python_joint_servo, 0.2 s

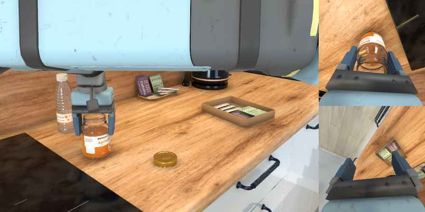R joints 88 1 -76 79 -94 103 -103, 578 103 262, 0 0 -100, 0 100 0, 94. L joints 86 87 -101 95 89 -75 8, 475 671 69, 0 0 -100, 0 100 0, 71. Torso joints 337. Camera -207 532 366, 94 -3 -33, -3 -100 1
right.servo_j([1.543, 0.017, -1.332, 1.372, -1.647, 1.799, -1.799])
right.gripper.move(0.094)
left.servo_j([1.506, 1.522, -1.770, 1.653, 1.546, -1.308, 0.135])
left.gripper.move(0.071)
torso.move(0.337)

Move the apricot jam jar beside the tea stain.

left.servo_j([1.506, 1.522, -1.770, 1.652, 1.548, -1.307, 0.133])
left.gripper.move(0.061)
